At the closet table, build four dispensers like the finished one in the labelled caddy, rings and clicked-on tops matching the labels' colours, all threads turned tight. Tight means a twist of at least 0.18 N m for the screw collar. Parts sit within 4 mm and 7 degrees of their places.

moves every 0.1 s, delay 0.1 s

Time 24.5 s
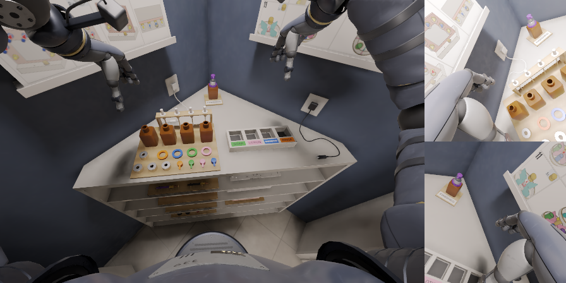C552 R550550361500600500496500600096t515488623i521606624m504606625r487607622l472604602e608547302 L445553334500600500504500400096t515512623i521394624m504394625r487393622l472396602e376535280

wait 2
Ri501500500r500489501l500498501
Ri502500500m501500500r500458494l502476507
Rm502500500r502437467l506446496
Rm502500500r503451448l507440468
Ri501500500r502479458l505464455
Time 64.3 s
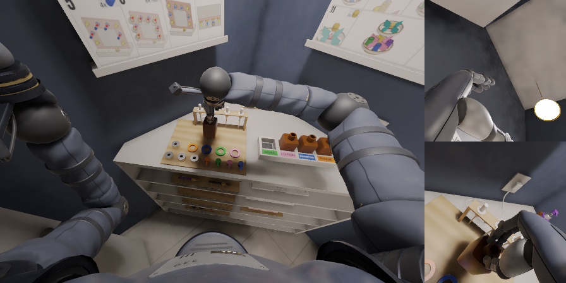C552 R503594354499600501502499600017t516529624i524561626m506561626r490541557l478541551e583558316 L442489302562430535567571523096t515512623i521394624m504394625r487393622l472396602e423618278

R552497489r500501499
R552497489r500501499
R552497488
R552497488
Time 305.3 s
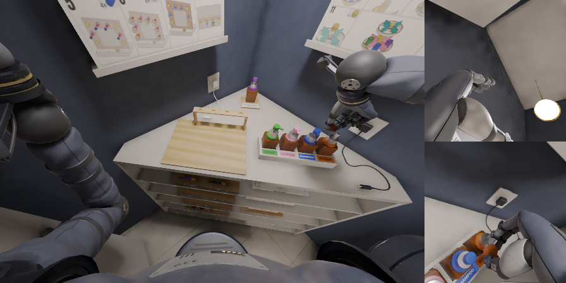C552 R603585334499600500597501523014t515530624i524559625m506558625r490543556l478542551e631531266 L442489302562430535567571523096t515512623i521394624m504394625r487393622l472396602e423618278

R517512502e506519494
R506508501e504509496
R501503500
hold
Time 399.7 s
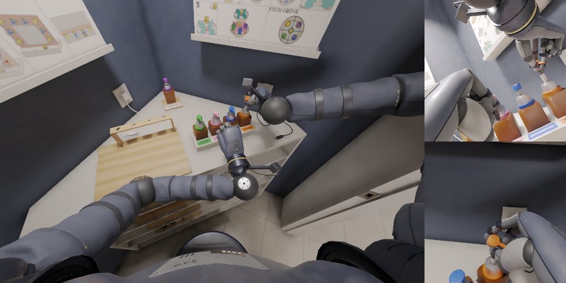C552 R535591374462576553555473579000t513547620i531566627m504549623r490544555l478542550e608532300 L515599343489551586518586452000t521456580i518454624m506456574r490459566l478461560e445612290

R500507500499500500500
hold
Rt511534477i483455477
hold
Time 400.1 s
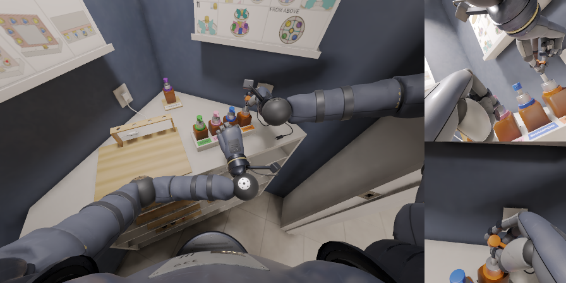C552 R535591374461575553555472579000t512547620i531566628m504549623r490544555l478542550e608532300 L516599343489551586518586452000t521456580i518454624m506456574r490459566l478461560e446612290

hold
L500500502
hold
hold
Rt512534478i483455476
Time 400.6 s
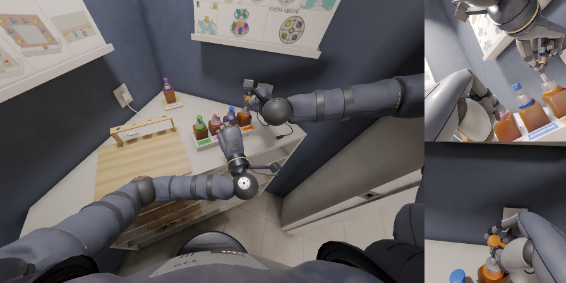C552 R535591374461575553555472579000t513547620i531565628m504550623r490544555l478542550e608532300 L516599344489551586518586452000t521456580i518454624m506456574r490459566l478461560e446612290

hold
R500507501t512531480i485460481m502493498
R500504502t511526485i486462484m502496500
R500501502t510523487i486464485m501499500
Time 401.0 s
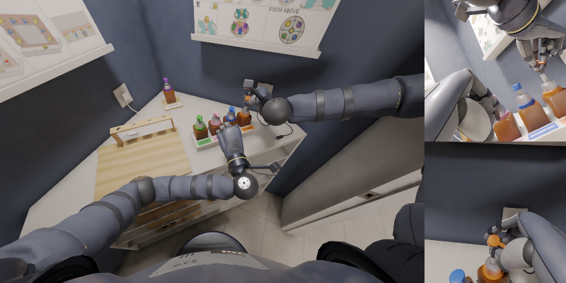C552 R535591374462576553555473579000t516546621i532568628m506548624r490544555l478542550e608532300 L515599344489551586518586452000t521456580i518454624m506456574r490459566l478461560e446611290

R499498503t508520489i486464486m500502501
R499496502499501500500t507519491i487465487m501504502
R499496501497503501500t507517491e495492502
R499497499495505502500t507517492i487467488
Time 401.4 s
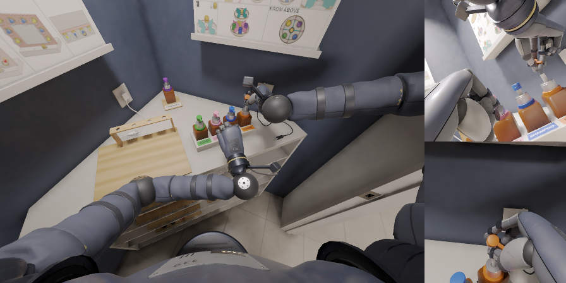C552 R535590374462577552556475579000t517545622i531568628m505547624r490544555l478542550e607530299 L515599343489551586518586452000t521456580i518454624m506456574r490459566l478461560e445611290

R499498499492508503500t507516492i488467488m501506502
R498499500490510503500t506516493
R498498500489511504500t507516493
R498498499488512504500i489468489
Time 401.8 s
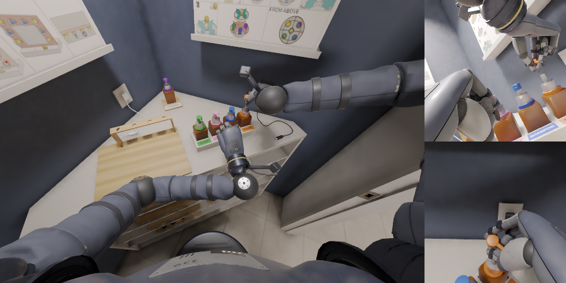C552 R535589374465581546568488573000t518543623i530567628m505546623r490544555l478542550e603527302 L515599343489551586518586452000t521456580i518454624m506456574r490459566l478461560e446611290

R498498499487512504500t505517492m501509504
R498499500487512504500
R498500500488512504500t498519492i500467490m501515508
R499500500488512505500t492519492i503468490
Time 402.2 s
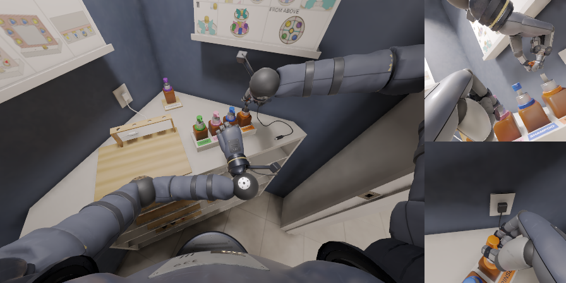C552 R534589373467587537580505560000t527542623i516569628m505542620r490544555l478542550e598525305 L515599343489551586518586452000t521456580i518454624m506456574r490459566l478461560e446612290

R499500501487513505500t490518492
R499500501487512504500t490519492m501512506
R498501500488511504500t499520491i490472490m501501500
R499501500490510504500t505520492m500494497
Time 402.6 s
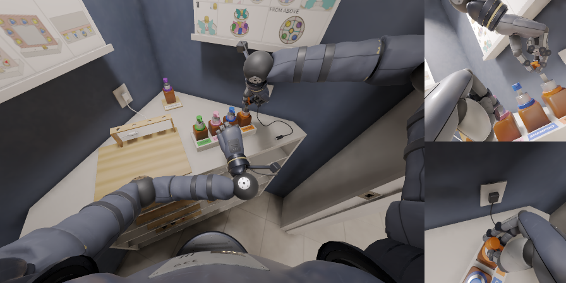C552 R533590373466590526588521542001t513542623i532562628m506554627r490544555l478542550e593525307 L515599343489551586518586452000t521456580i518454624m506456574r490459566l478461560e446612290

R500501500492509503500i487475491m500493497
R500501500493507502500m500497499
Rt503522490i492472490m501503502
Rt499525489i497469489m501510505
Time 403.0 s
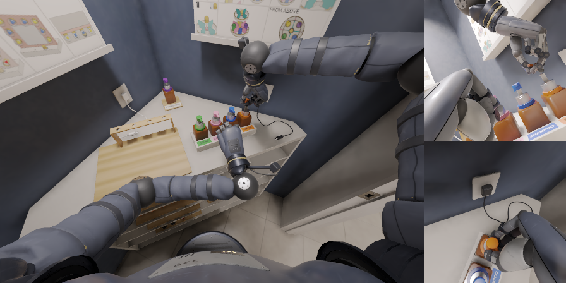C552 R533590373465591521591528531002t519538625i524566629m505545622r490544555l478542550e591525309 L515599343489551586518586452000t521456580i518454624m506456574r490459566l478461560e446612290

R500500500500500500500
Rt503523490m501500500
Rt507520492i486477492m500494498
R501500500498497497500t509519491i486477491
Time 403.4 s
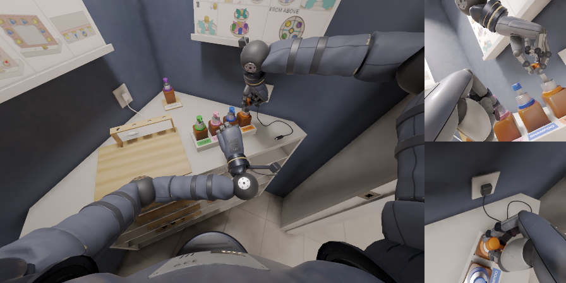C552 R533590373465591521591528531001t513541623i532562628m506552626r490544555l478542550e591526309 L515599343489551586518586452000t521456580i518454624m506456574r490459566l478461560e445612290

R501499500495493493500t508520491i488474490m500497499
R502499500493491490500t501523490m501509505
R502499500493490490500t498525489m501512506
R502500501494490491500i491473490m501507503e488494503
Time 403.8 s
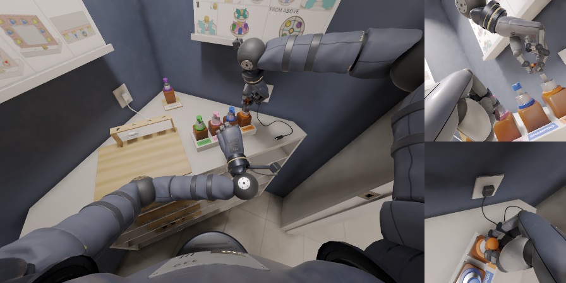C552 R534590373475596509590520540002t516539624i531563628m506549625r490544555l478542550e587524310 L515599343489551586518586452000t521456580i518454624m506456574r490459566l478461560e446612290

R502500500495492492500t503523490m501503501
R501499500497495495500
hold
hold
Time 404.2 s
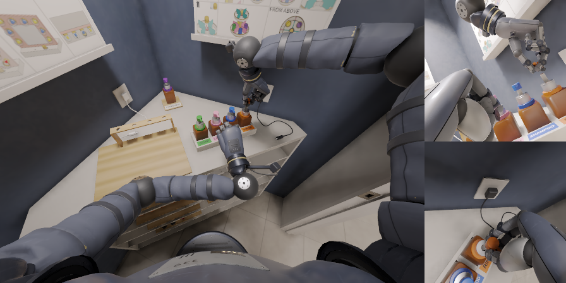C552 R535590372482598502588515546002t518540624i527566629m506547623r490544555l478542550e584523311 L516599343489551586518586452000t521456580i518454624m506456574r490459566l478461560e446612290

Rm501506503
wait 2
R500500499t500523490
R500499497
R500498496
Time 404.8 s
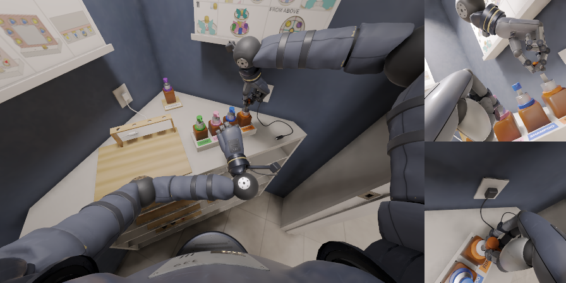C552 R535590372482598502588515546002t518539624i527566629m506547623r490544555l478542550e584523311 L515599343489551586518586452000t521456580i518454624m506456574r490459566l478461560e446611290

hold
hold
Rt499523490i493471490
hold
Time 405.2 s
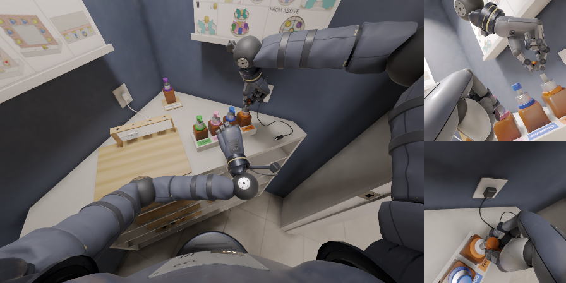C552 R535589371482598502588515546002t518539624i527566629m506547623r490544555l478542550e584522311 L515599343489551586518586452000t521456580i518454624m506456574r490459566l478461560e446612290

R500500500500498500500t498520491i494473491
R500501500502494501500t498518493i494473492
R501502500504489502500t498517493i494475492
R501502500505486503500t499515494i492476493
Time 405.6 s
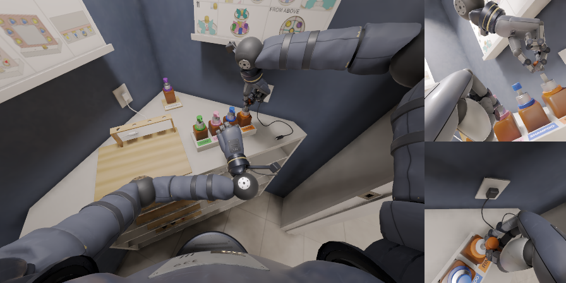C552 R535590372480598503583515554002t516540624i530565629m506548624r490544555l478542550e588523309 L516599343489551586518586452000t521456580i518454624m506456574r490459566l478461560e446612290

R502502500506484503500
R501502500506483503500i491478493
R501502501506484503500t500514495
R501502501505487503500
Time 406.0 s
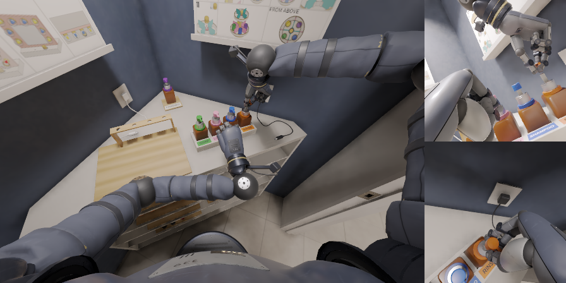C552 R535591372475597506567513573002t516539624i529565629m506548624r490544555l478542550e596525306 L515599343489551586518586452000t521456580i518454624m506456574r490459566l478461560e445612290

R501502500504491502500
R500501500502495501500
hold
hold
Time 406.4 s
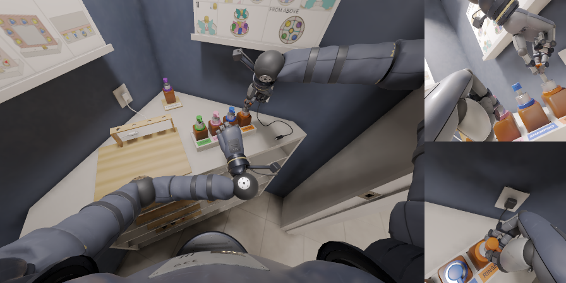C552 R536591372473596507560511579002t516539624i529565629m506548624r490544555l478542550e599526304 L515599343489551586518586452000t521456580i518454624m506456574r490459566l478461560e445612290

R500500500500503500500
R500500500499508499500
R500502499498510498500
R499504499
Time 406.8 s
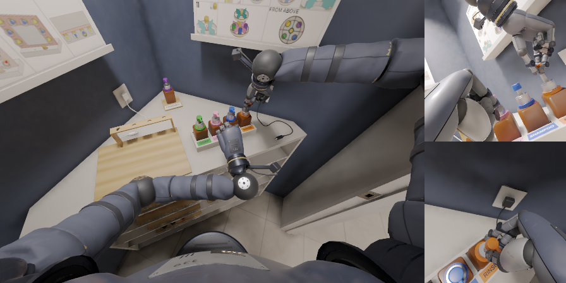C552 R536592372475596508567511573002t516539624i529565629m506548624r490544555l478542550e597525305 L515599343489551586518586452000t521456580i518454624m506456574r490459566l478461560e445612290

R499505500
R501505501500501500500
R501505500
R500505500
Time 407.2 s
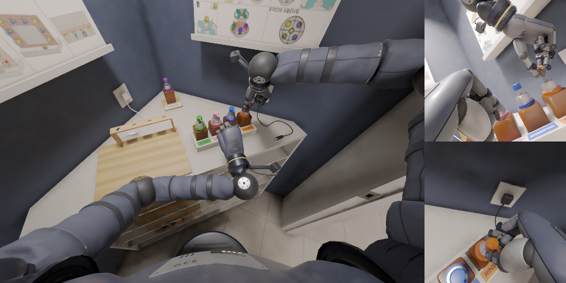C552 R536594372475597508569511572002t516539624i529565629m506548624r490544555l478542550e596526306 L515599343489551586518586452000t521456580i518454624m506456574r490459566l478461560e445612290

R499504500
hold
R500501499
hold
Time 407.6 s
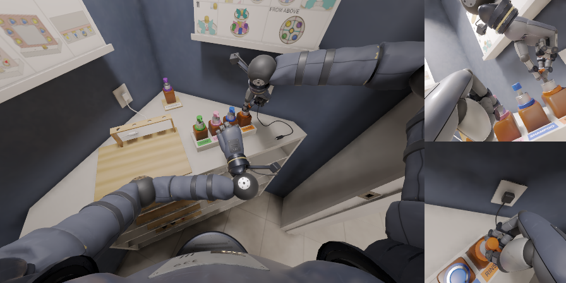C552 R536595372475597508569511572002t516539624i529565629m506548624r490544555l478542550e596527306 L515599343489551586518586452000t521456580i518454624m506456574r490459566l478461560e446612290

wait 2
R501500501t500509497i495486497m500503502
R502500501t500502500i499498500m500501501
R502500501t500499500i500501500m500501500
R502500501t500498500i499502500m500503500
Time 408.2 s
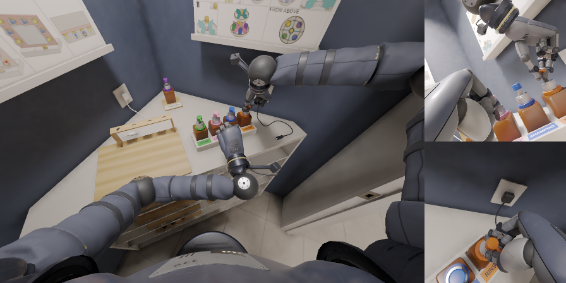C552 R536595372475597508569512572004t517538625i530567629m506548624r490544555l478542550e596527306 L515599343489551586518586452000t521456580i518454624m506456574r490459566l478461560e446612290

R502500501t499497499i499502499m500505500
Rt499494500i499506499m500511501r500499501l500499501
Rt499486500i496509497m501522502r500497503l501497503
Rt499485500i495509496m501528501r500498506l500499504
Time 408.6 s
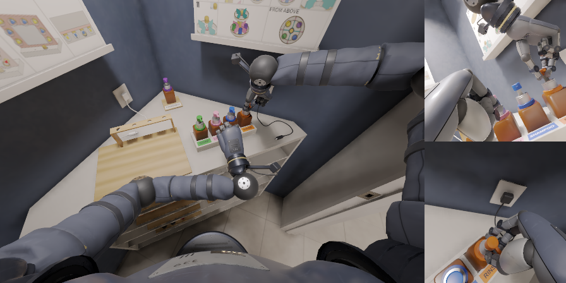C552 R537595373475597508569512572016t516533624i529572628m506556624r490543556l478541551e597527306 L515599343489551586518586452000t521456580i518454624m506456574r490459566l478461560e446612290

R499499501t499490500i496503498m501515501r500499504l501498504
R498499501i498498500m500504501r500501505l501499505
R497498501498502496500m500497501r500499505
R497498502496505492500i500497500m500498500l500501503
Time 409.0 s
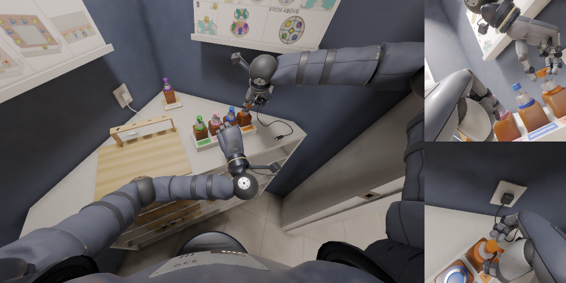C552 R537595373476597508569511571040t515520625i524575626m506575625r490541563l479539557e595527307 L515599343489551586518586452000t521456580i518454624m506456574r490459566l478461560e445612290

R496497503495507489500r500500502l500500502
R496496503495508488500r500500501
R496496503496508488500
R497497503496507489500
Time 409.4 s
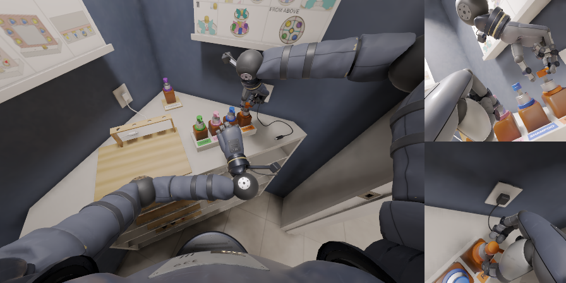C552 R536594374492600503577505563038t515520625i524574625m506573625r490540566l478539559e583524312 L516599343489551586518586452000t521456580i518454624m506456574r490459566l478461560e446612290

hold
R500499500499501498500
hold
hold
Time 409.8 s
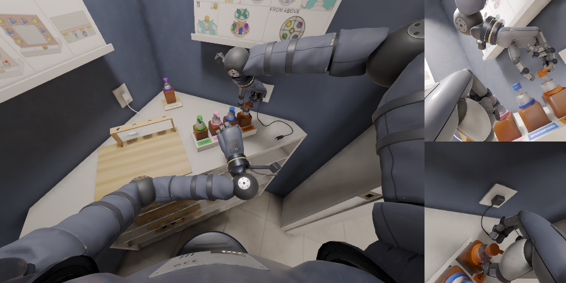C552 R536593374500600500581500559038t515520625i524574625m506573625r490540566l478539560e579524313 L516599343489551586518586452000t521456580i518454624m506456574r490459566l478461560e446612290

R500500500500494500500t500505500i500495500m500496500
R499500500500488500500t500504500i500498500m500498500
R500500500500486500500t500508498i499496499m500496499r500500498l501501498e509495495
R501499500500487500500t500502500i500499500m500499500r500499500l501500500
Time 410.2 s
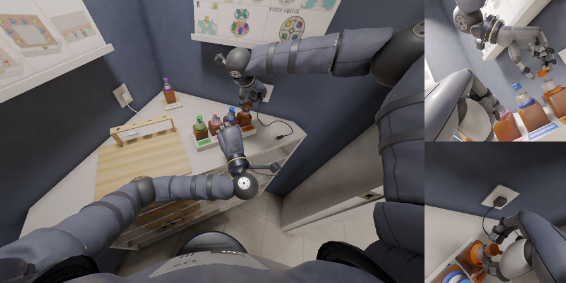C552 R536593374500600500574500568032t515524625i524571625m506571625r490540566l478539559e581523312 L516599343489551586518586452000t521456580i518454624m506456574r490459566l478461560e446612290

R500499500500492500500t500504499i500497499m500497499r500500499l500500499
R499500500500497500500t500499500i500501500m500500501r500500501l500500501
Rt500498500i500500501
Rt500501501i500498501m500497501
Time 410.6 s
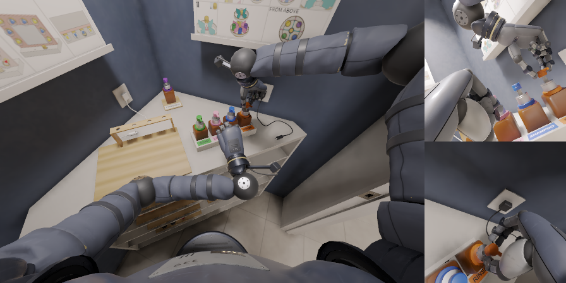C552 R535593375500600500566500575027t515527624i524569625m506569625r490540566l479539559e583522311 L515599343489551586518586452000t521456580i518454624m506456574r490459566l478461560e446611290

Ri500496500m500494500
Rt500504500i500494499m500494499
Rt500505500i500494500m500494500
R500500500m500495500
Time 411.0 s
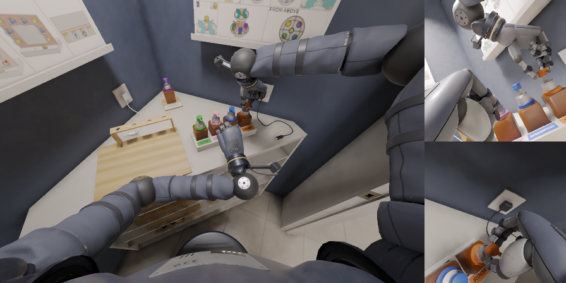C552 R535593375500600500566500575020t515529624i524564625m506563625r490540566l479539559e583522311 L515599343489551586518586452000t521456580i518454624m506456574r490459566l478461560e446611290

Rt500499500i500496500m500500499
Ri500494500m500501499
Rt500502500i500498500m500499500
Rt500508498i499499499m500496499r500500499
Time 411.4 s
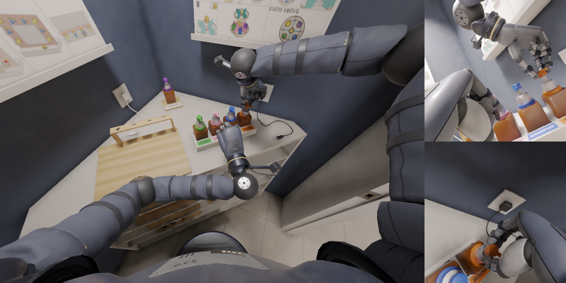C552 R535593375500600500566500575018t515528625i524559626m506563625r490540566l479539559e583522311 L515599343489551586518586452000t521456580i518454624m506456574r490459566l478461560e446611290

Rt501510498i499499499m500495499r500500497l500500498
Rt501507498m500496499
Rt501507499i500496499r500500497l501500497
Rt501508498m499495498r500500497
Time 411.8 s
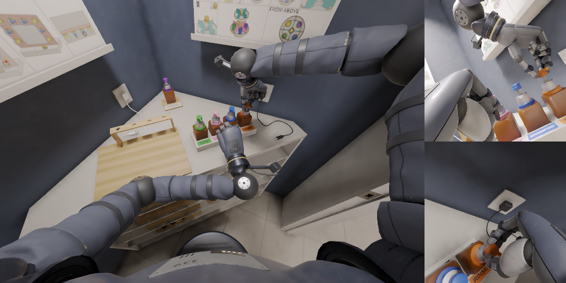C552 R535593375500600500566500575015t515531624i524561626m507562626r490540563l478539558e583522311 L515599343489551586518586452000t521456580i518454624m506456574r490459566l478461560e446611290

R500500500r500500497l501501498
R500500500500501500500r500500497l500501498
R500500500500507500500r500500497l500500498
R500500500500513500500r500501497l500500498
